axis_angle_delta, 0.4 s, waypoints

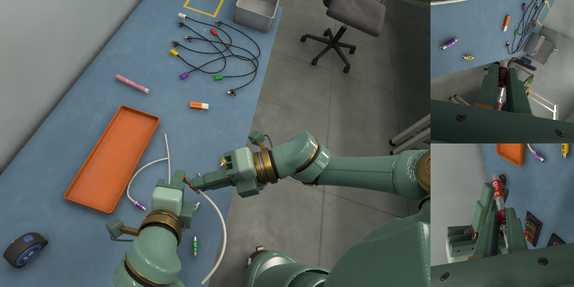R 532 -119 208, 79 37 -50, -49 -13 -86, 12. L 578 -121 190, 7 -87 -49, 16 -47 87, 12. Camera 528 77 706, 1 -52 -86, -95 -28 16

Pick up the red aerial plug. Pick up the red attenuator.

right position: 1.0 -0.4 -0.5; rotation: -0.46 -0.17 -0.87 0.5; gripper: 0.0
left position: -0.1 0.2 -0.1; rotation: 0.21 0.24 -0.95 0.2; gripper: 0.0
